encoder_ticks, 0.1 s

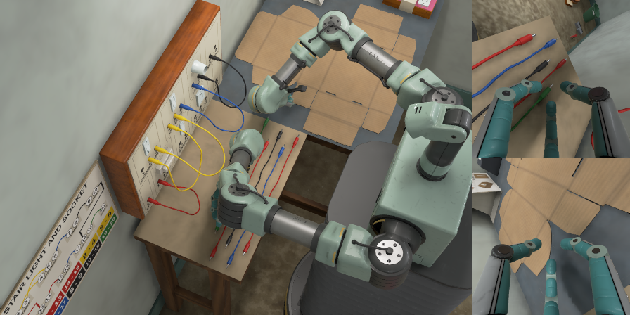R joints 88 31 -121 94 111 -125 22, 500 -356 50, 0 -72 -70, 0 70 -72, 36, tips 0 -26 146, 23 13 147, -22 13 146. L joints 84 2 -117 79 132 -137 41, 487 137 42, 0 71 -70, -1 70 71, 36, tips 0 26 147, 22 -13 146, -22 -13 147. Torso joints 366. Base. Camera 155 766 1660, 20 -45 -87, -91 -41 0
3054,2402,668,3115,3311,625,2294,36,0,-26,146,23,13,147,-22,13,146,3006,2074,719,2947,3549,493,2519,36,0,26,147,22,-13,146,-22,-13,147,366,0,0,2048

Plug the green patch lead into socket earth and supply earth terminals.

3055,2402,668,3115,3312,625,2295,36,0,-26,146,23,13,147,-22,13,146,2992,2101,752,2957,3513,508,2495,25,0,20,147,18,-11,146,-17,-10,147,366,0,0,2048
